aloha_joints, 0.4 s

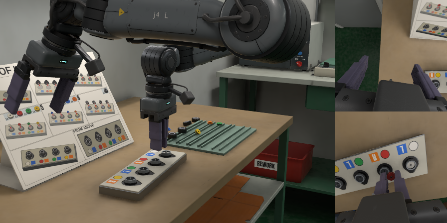R joints -6 12 -43 97 -35 -83 79, 247 -32 70, 1 0 -100, 0 -100 0, 17. L joints -34 13 0 133 0 -74 0, 326 295 228, 42 11 -90, -12 -98 -18, 94. Torso joints 692. Base. Camera -308 916 430, 47 -85 -24, -87 -49 0
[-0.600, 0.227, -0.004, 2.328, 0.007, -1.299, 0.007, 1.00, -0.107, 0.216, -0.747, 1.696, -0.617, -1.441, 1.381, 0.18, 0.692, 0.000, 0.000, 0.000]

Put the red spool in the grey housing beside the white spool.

[-0.600, 0.222, -0.001, 2.329, 0.003, -1.300, 0.005, 1.00, -0.051, 0.205, -0.814, 1.632, -0.639, -1.408, 1.461, 0.00, 0.691, 0.000, 0.000, 0.000]
